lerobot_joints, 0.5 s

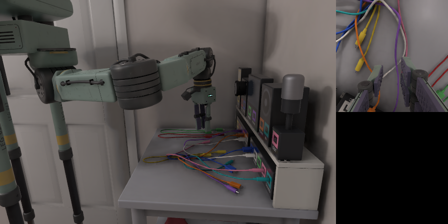R joints 37 92 -83 110 93 -94 38, 682 150 89, 4 2 -100, -57 82 0, 27. Torso joints 618. Base. Camera 659 -620 350, -14 96 -26, 99 13 -4
{"j1.pos": 36.9, "j2.pos": 92.4, "j3.pos": -83.0, "j4.pos": 109.6, "j5.pos": 92.7, "j6.pos": -93.8, "j7.pos": 38.1, "grip.pos": 22, "t1.pos": 618.4, "forward.pos": 0.0, "left.pos": 0.0, "turn_left.pos": 0.0}

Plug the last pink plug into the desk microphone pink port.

{"j1.pos": 32.5, "j2.pos": 92.1, "j3.pos": -83.0, "j4.pos": 108.5, "j5.pos": 92.8, "j6.pos": -94.2, "j7.pos": 38.4, "grip.pos": 22, "t1.pos": 618.5, "forward.pos": 0.2, "left.pos": 0.0, "turn_left.pos": 0.0}
